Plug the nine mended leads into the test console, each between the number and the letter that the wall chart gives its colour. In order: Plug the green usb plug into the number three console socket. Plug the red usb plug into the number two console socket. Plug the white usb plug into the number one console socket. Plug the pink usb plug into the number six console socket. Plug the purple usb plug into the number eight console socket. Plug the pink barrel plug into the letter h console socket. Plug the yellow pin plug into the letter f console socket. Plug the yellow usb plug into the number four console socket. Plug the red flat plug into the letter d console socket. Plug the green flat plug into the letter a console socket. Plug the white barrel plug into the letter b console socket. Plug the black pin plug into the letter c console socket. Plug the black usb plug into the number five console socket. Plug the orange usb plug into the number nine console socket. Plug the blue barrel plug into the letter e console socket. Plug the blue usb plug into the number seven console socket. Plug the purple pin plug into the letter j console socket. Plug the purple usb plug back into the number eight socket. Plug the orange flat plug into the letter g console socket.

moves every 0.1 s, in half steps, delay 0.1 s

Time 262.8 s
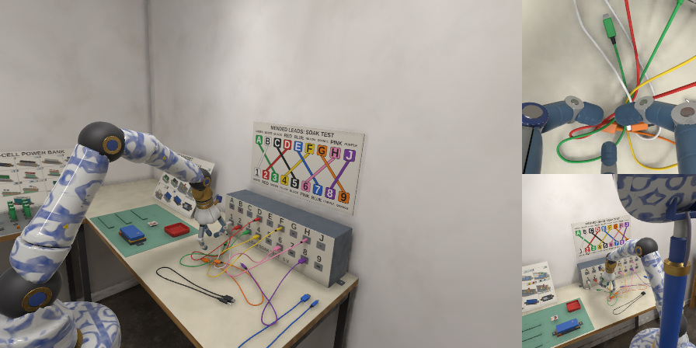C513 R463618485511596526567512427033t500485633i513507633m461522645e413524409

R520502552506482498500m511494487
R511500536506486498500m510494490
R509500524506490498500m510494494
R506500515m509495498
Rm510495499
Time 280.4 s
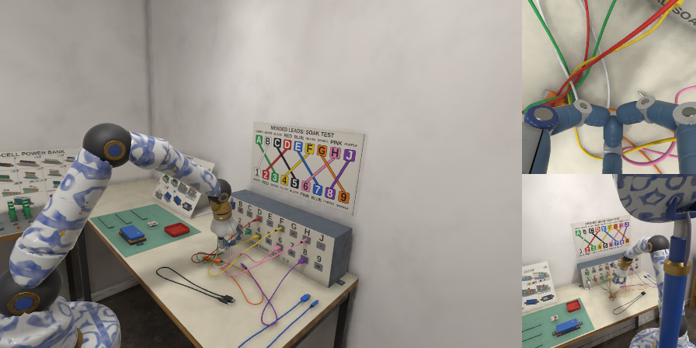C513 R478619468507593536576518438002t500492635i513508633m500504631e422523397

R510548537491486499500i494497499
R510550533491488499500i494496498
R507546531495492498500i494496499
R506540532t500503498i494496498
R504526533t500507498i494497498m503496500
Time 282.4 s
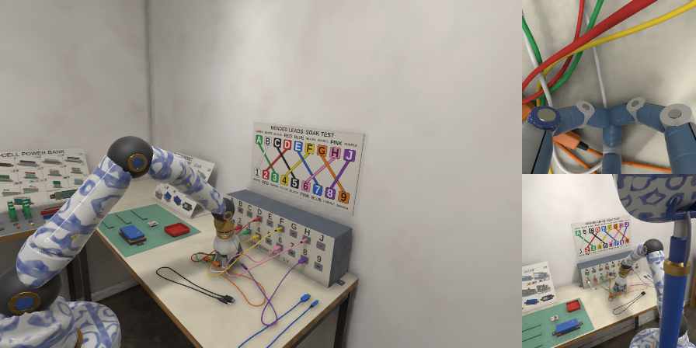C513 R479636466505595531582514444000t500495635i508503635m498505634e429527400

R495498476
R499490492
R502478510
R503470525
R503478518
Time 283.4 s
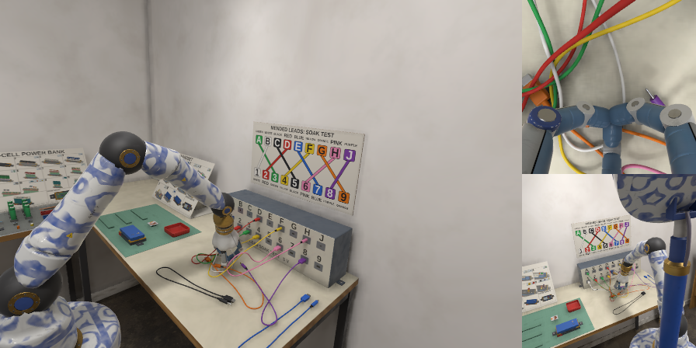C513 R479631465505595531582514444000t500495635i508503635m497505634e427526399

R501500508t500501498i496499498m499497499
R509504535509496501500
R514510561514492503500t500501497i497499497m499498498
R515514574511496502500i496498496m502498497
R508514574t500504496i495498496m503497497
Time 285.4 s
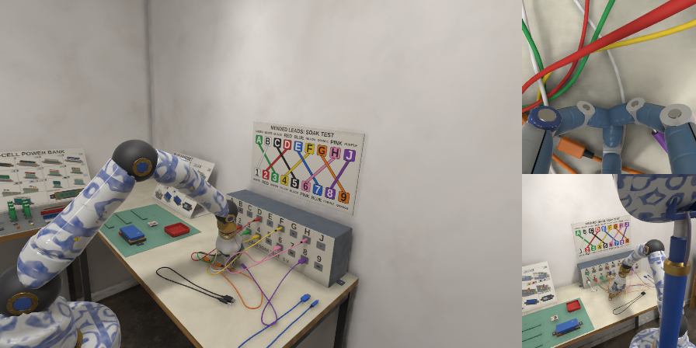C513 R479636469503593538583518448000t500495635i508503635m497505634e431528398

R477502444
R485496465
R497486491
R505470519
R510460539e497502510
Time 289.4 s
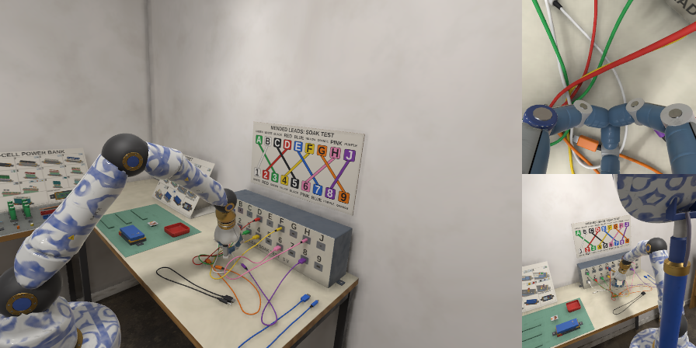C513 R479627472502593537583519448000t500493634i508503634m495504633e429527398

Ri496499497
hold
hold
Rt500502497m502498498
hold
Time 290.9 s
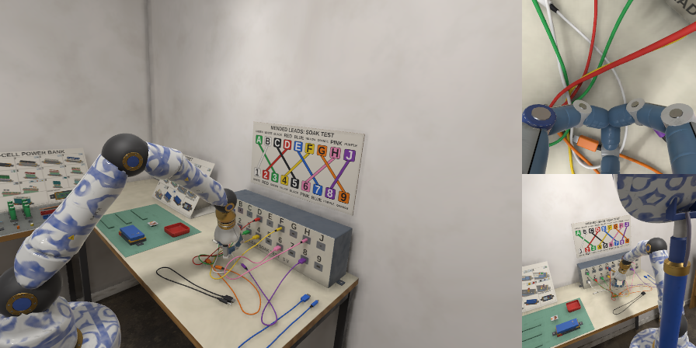C513 R479627472502593537583519448000t500492633i508503633m495505632e429527398

hold
hold
hold
hold
hold
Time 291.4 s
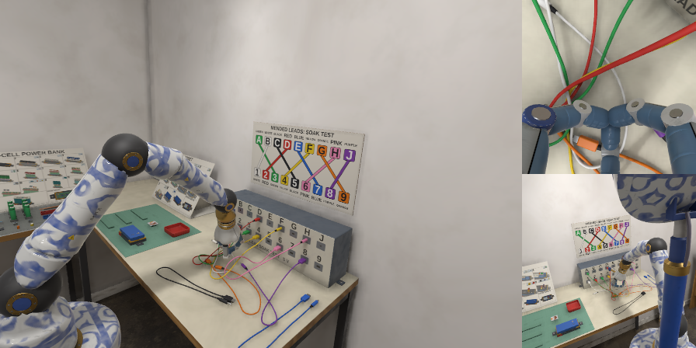C513 R479627472502593537583519448000t500492633i508503633m495505632e429527398

hold
hold
Rm501498498
hold
hold
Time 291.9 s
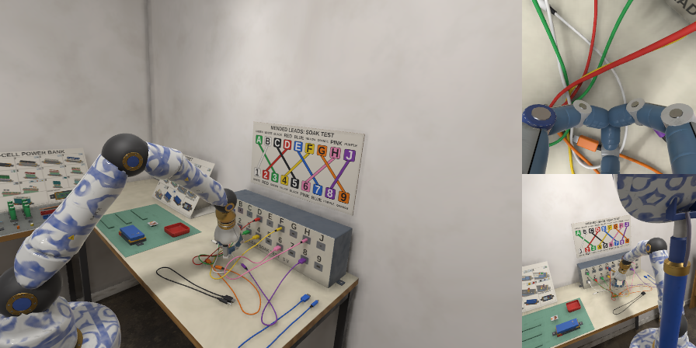C513 R479627472502593537583519448000t500492633i508503633m495505632e429527398

hold
hold
hold
hold
hold
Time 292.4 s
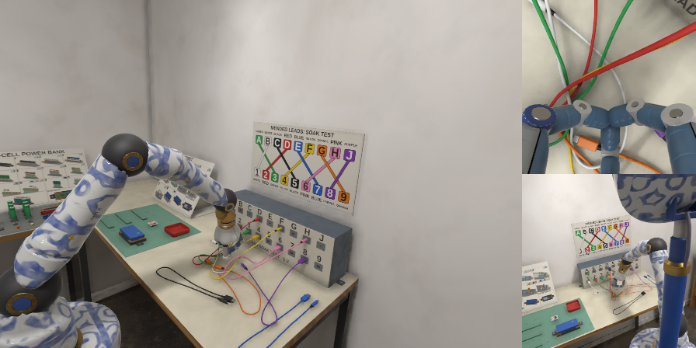C513 R479627472502593537583519448000t500492633i508503633m495505632e429527398

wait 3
Rm502498498
hold
hold
Rm502498499
hold
hold
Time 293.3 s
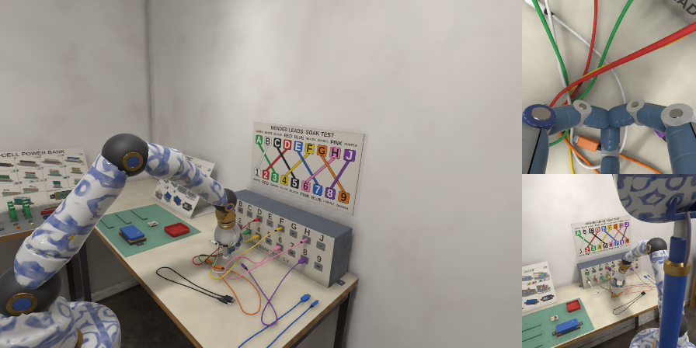C513 R479627472502593537583519448000t500492633i508503633m495505632e429527398

hold
hold
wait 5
Rm503498498
hold
hold
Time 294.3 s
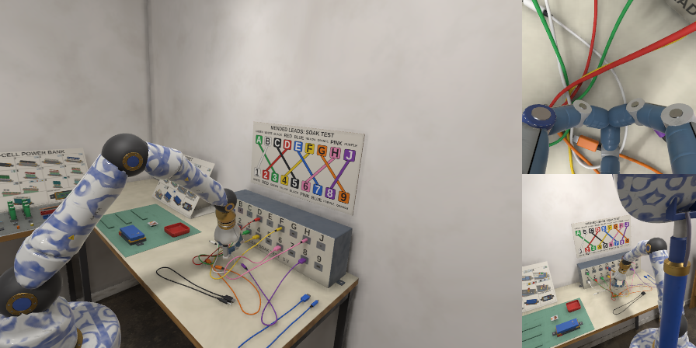C513 R479627472502593537583519448000t500492633i508503633m495505632e429527398

hold
hold
hold
hold
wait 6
R498496501500498500500
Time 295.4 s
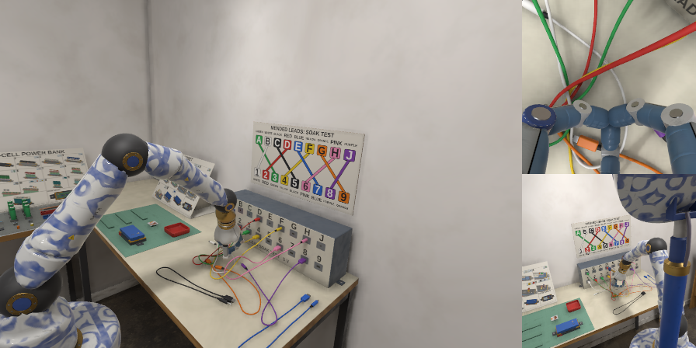C513 R479627472502593537583519448000t500492633i508503633m495505632e429527398

R495480498497494499500t500502499i498499498m501499499
R492462495497488497500t500497499i503502499m496501500
R487448499497480497500t500492500i507505500m491504501
R482444504495472498500t500491500i508505500m491505501
R481456518493466498500i506504500m493503500
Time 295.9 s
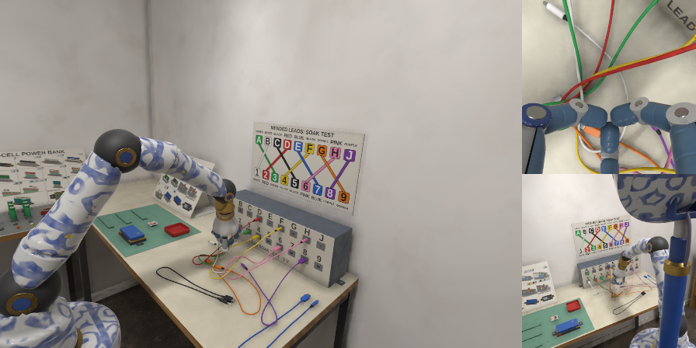C513 R476617471499594535590515460012t500486633i513507633m488508632e425524396

R479470529493464498500i502502500m497501500
R480484537493464498500t500500499
R479492540495464498500t500501500i499500500
R479500542495462498500m501500500
R479504542495462498500
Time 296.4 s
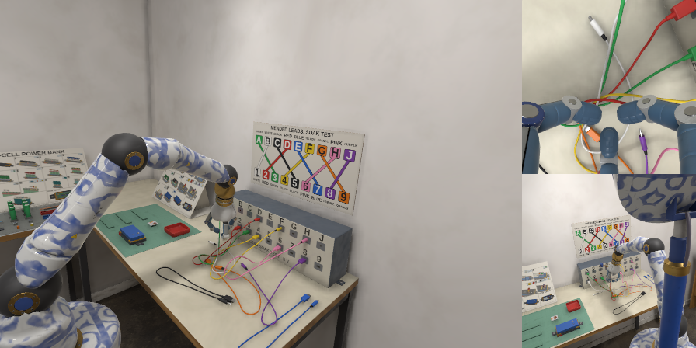C513 R470612481491596527599512492017t500484633i515508632m486509632e428528402

R477508543495462498500i499500500m501499500
R477512543497464497500
R478520544497464497500t500501500i499499500
R480524544497464497500
R482522537497470497500
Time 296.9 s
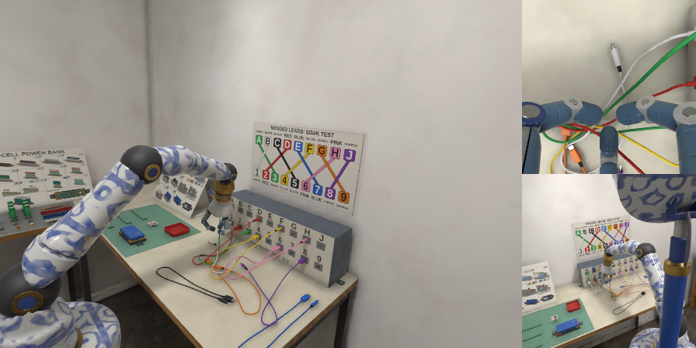C513 R464616492485597519596510526015t500485633i514508632m486508632e432537413

R484516527499478498500
R490510519499484498500
R495506510499490498500
R498504505
hold
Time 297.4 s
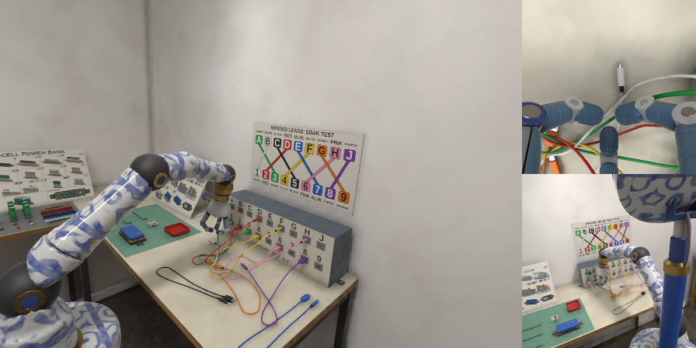C513 R462619497484597516592509539015t500485633i514507632m486508632e433541418

hold
hold
Rm502499501
Rm507496501
Rm512493490
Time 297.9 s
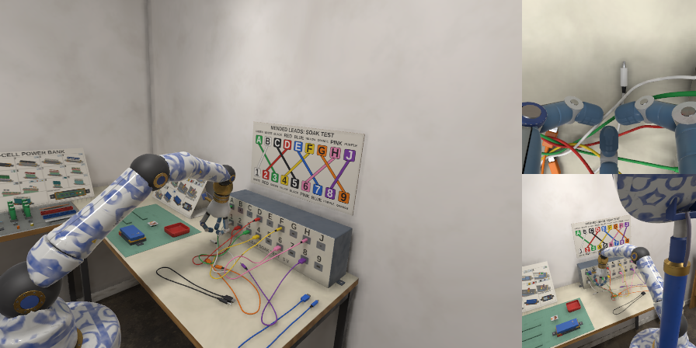C513 R462619497484597516592509539013t500485633i514507632m488507633e433541418

Rm512493490
Rm512493489
Rm510494488
Rm510494487
Rm509495487
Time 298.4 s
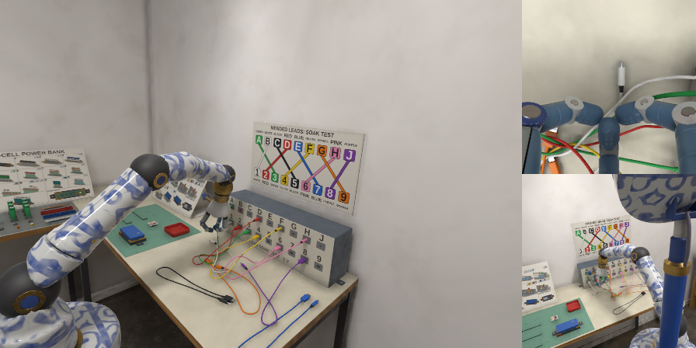C513 R462619497484597516592509539009t500485633i514507632m506497616e433541418

Rm508496486
Rm507496487
Rm506496488
Rm505497491
hold
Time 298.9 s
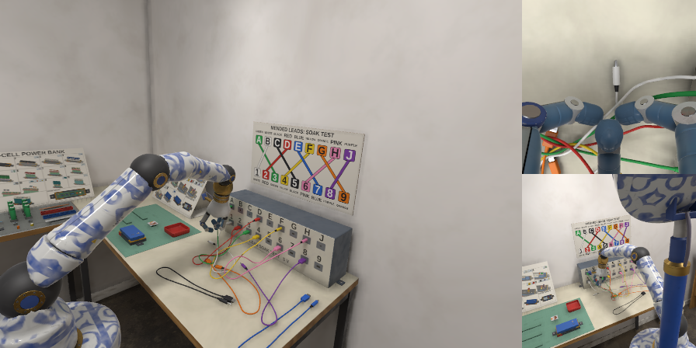C513 R462619497484597516592509539017t500485633i514507632m516490598e433541418

hold
hold
hold
hold
hold
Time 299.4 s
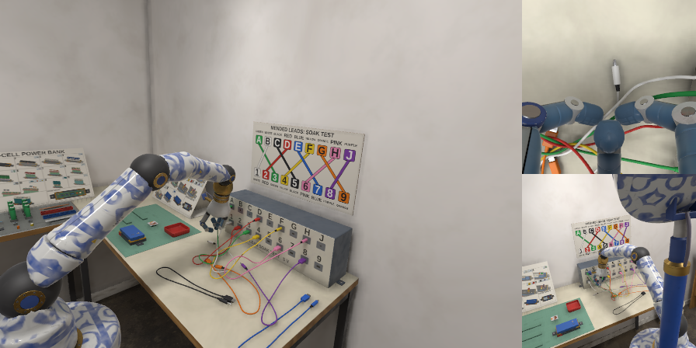C513 R462619497484597516592509539018t500485633i514507632m518490595e433541418

hold
hold
hold
hold
hold
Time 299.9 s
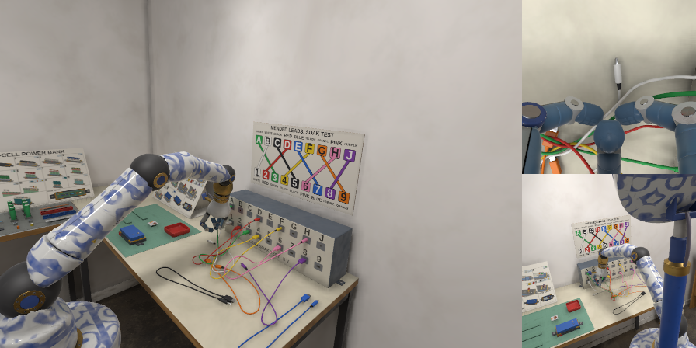C513 R462619497484597516592509539018t500485633i514507632m518490595e433541418

hold
hold
hold
hold
hold
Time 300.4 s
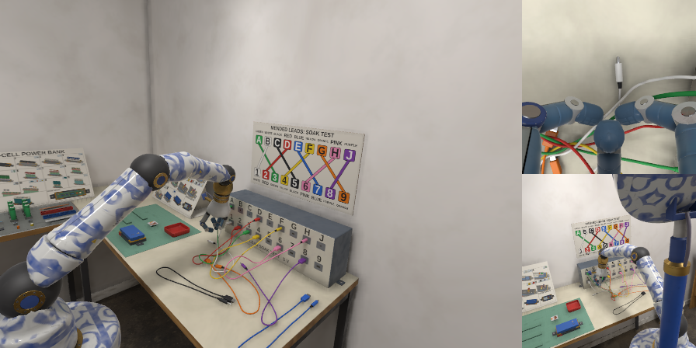C513 R462619497484597516592509539018t500485633i514507632m518490595e433541418

hold
hold
hold
R499502503500498500500
R496510517501490497500
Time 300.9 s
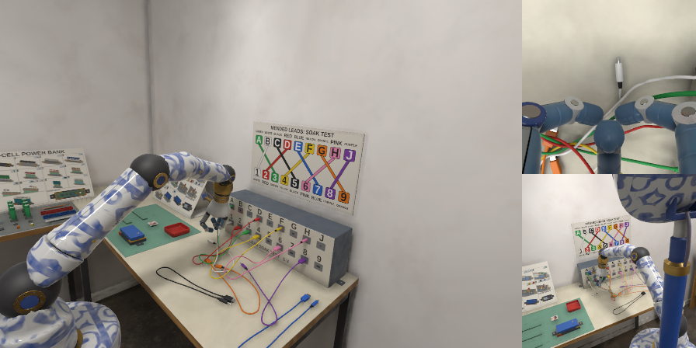C513 R462620497484597516592509539018t500485633i514507632m518490595e433541418

R492522529500484496500
R494534524500488496500
R499542509
R500544500
R500544500
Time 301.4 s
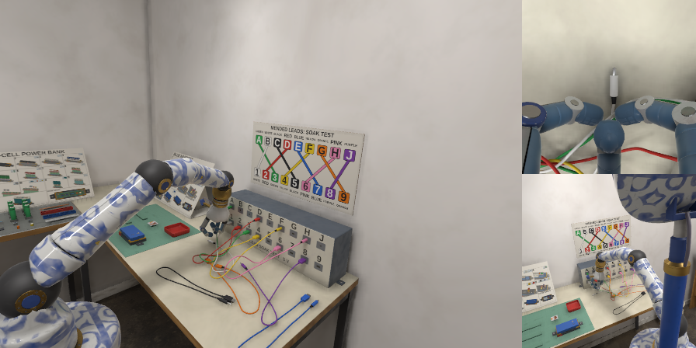C513 R461629501485598515588507546018t500485633i514507632m518490595e434546422

R500536500
R502526499
R504518500
R506512504
R505508507
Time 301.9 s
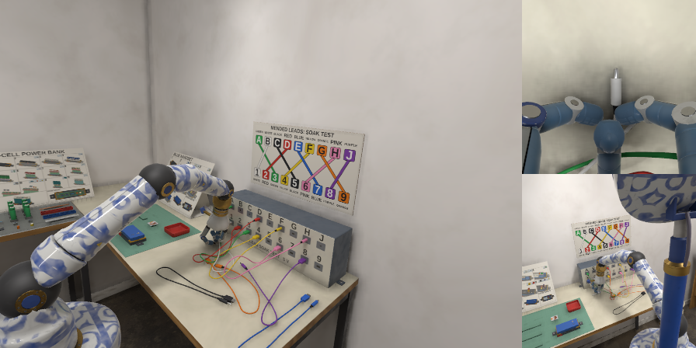C513 R461636501485598515588507546018t500485633i514507632m518490595e435549423

R504508505
R501508504
R497508503
R496506501
hold
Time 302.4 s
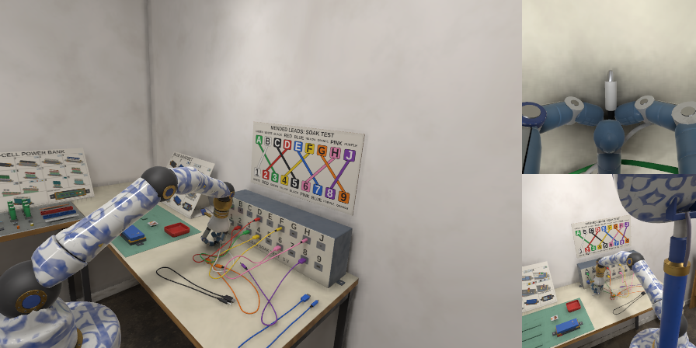C513 R461637503485598515588506546017t500486632i514507632m518490595e436551424

Rt500499501
hold
hold
R500504500
hold
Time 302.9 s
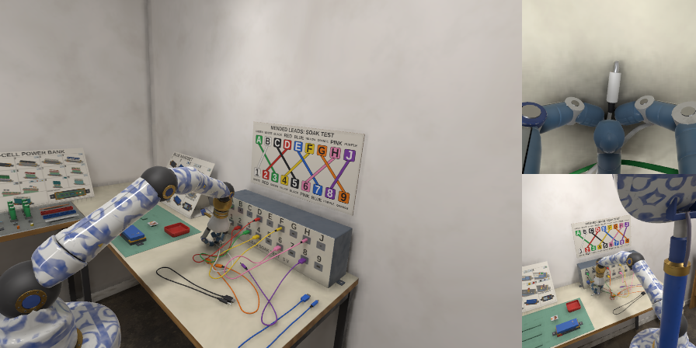C513 R461638503485598515588506546017t500486631i514507632m518490595e436551424

hold
R501504502
R499502503500502500500
R497500503500504500500
R494500507500510500500
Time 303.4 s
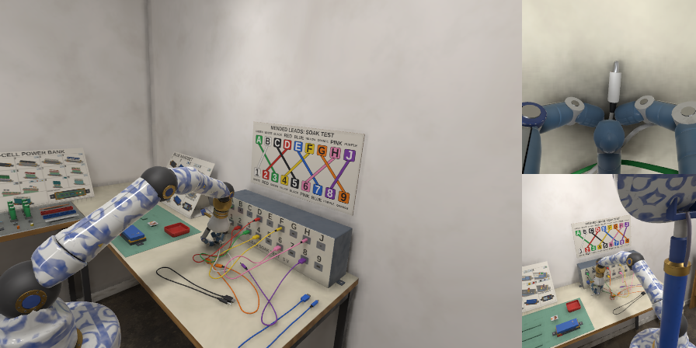C513 R461638503485598515589506545017t500486631i514507632m518490595e435550425

R491500510500514500500
R493502509500510500500
R497504503
hold
R502504499
hold
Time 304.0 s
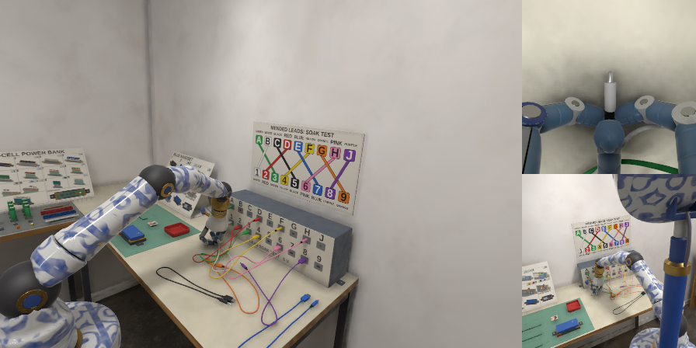C513 R460638504486598516592506539017t500486631i514507632m518490595e434550425

hold
R500502500
R500500500
R502498499
hold
R500500500
hold
Rt500503500i498499500m490506526
Rt500505500i496498500m482510537
Ri496498500
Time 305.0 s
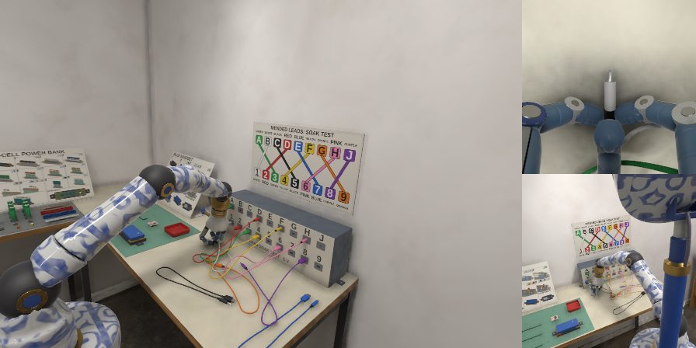C513 R460637504486598516592506539014t500487632i513507632m515491608e434550425

Rt500504501i496498500
Rt500505500i500500499
Rt500506500i500500499
R501504502t500506499
Rt500506499
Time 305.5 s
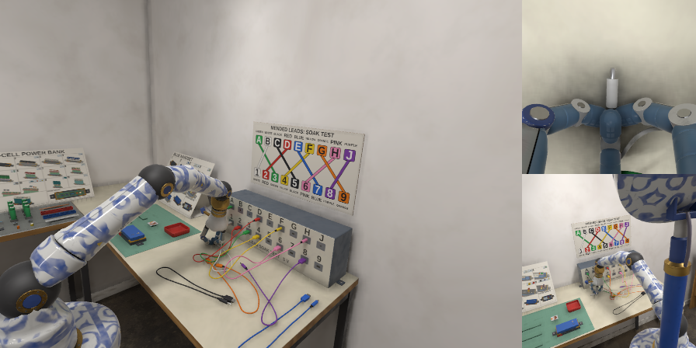C513 R460637504486598516592506539005t500492634i511508634m509497624e434550425

R501506502t500507499
hold
R501506502t500504497i497496497m493501507
Rt500508494i491492493m497498503
Rt500511491i486489489m501495499
